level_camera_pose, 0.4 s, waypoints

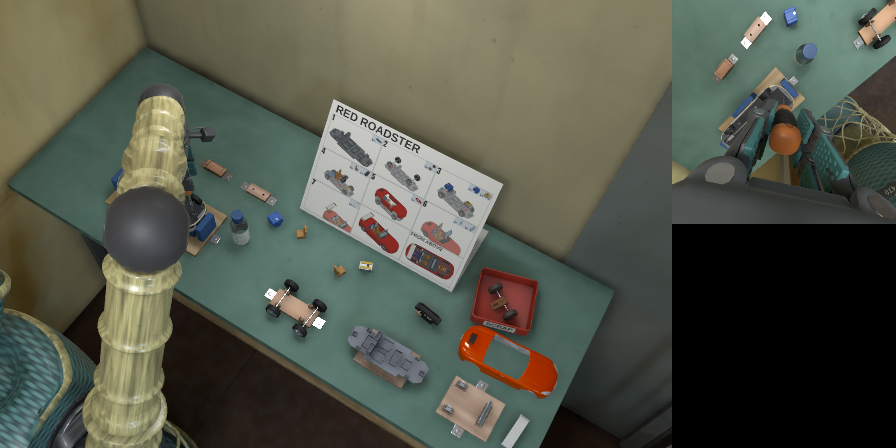R -312 1354 901, 1 100 -2, -5 -2 -100, 28. Camera 2355, 1 87 50, 100 -1 0
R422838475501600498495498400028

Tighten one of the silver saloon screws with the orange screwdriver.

R422838475501600499495499400019
